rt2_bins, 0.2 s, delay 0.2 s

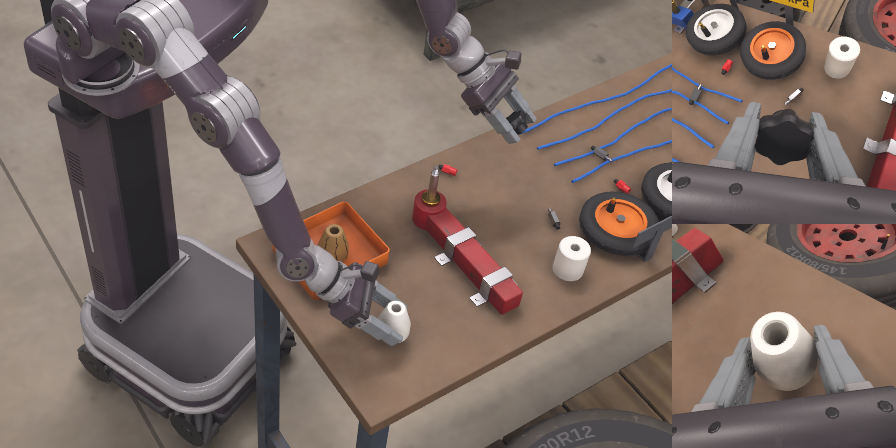R 658 -141 44, 71 34 -61, 43 -90 1, 57. L 648 279 189, 72 11 -68, -6 -97 -22, 45. Base. Camera 1111 -1077 1461, -35 56 -75, 82 57 5

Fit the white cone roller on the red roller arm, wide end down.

0 117 156 151 127 128 142 128 128 128 128 128 128 128 160 128 128 128
